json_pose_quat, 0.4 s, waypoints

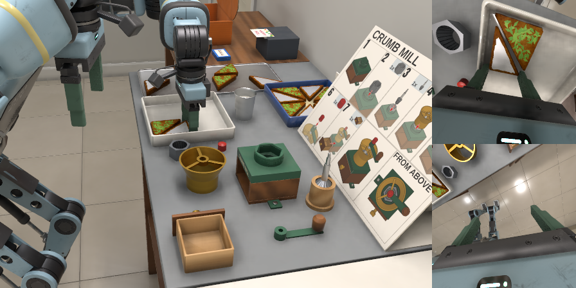R 354 -319 235, 0 0 -100, 0 -100 0, 110. L 502 -24 22, 0 -1 -100, -28 96 -1, 63. Base. Camera 552 -973 580, 1 84 -54, 100 1 4
{"right": {"position": [0.354, -0.319, 0.235], "rotation": [0.000, 1.000, 0.000, 0.000], "gripper": 0.110}, "left": {"position": [0.502, -0.024, 0.022], "rotation": [0.001, 0.143, -0.990, 0.004], "gripper": 0.063}, "base": [0.000, 0.000, 0.000]}

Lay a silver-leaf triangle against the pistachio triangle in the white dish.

{"left": {"gripper": 0.076}}
